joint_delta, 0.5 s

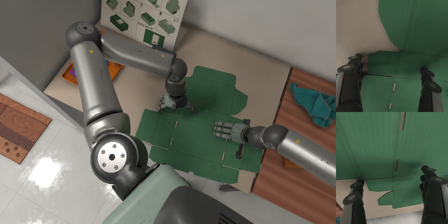R joints 99 8 -119 104 -44 -11 56, 482 89 26, 19 31 -93, -61 78 14, 126, tips 0 -75 145, 23 74 147, 0 74 147, -23 74 147. L joints 103 72 -123 128 -67 -13 -92, 386 333 21, 8 -3 -100, 56 -82 7, 126, tips 0 76 145, 23 -74 147, 0 -74 147, -23 -74 147. Torso joints 680. Base. Camera 84 104 942, 26 25 -93, 72 -69 2

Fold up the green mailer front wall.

R490486519543455476597490t500505501r500500500 L496549493531505475435500i500500500m500501499r500501501
